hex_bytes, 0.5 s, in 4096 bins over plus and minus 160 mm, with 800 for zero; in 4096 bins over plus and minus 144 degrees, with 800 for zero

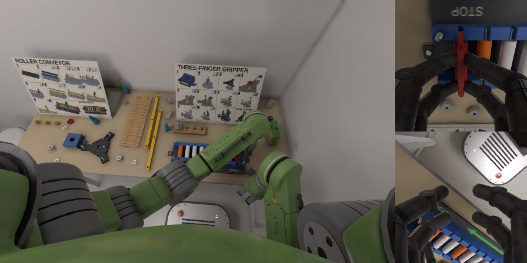R 194 650 106, 0 100 0, -77 0 -64, 26, tips 18 -21 146, 18 21 147, -18 21 146, -18 -21 146. L 187 729 284, 0 100 1, -99 0 10, 2, tips 18 8 146, 18 -10 146, -18 -9 146, -18 10 146. Base. Camera 811, 0 88 47, 100 0 0

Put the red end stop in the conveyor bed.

800800800800800800CBD80080080080080080080080080080080080080D7FD9288008047FCFFF800800800800800800800800800800800800800800800
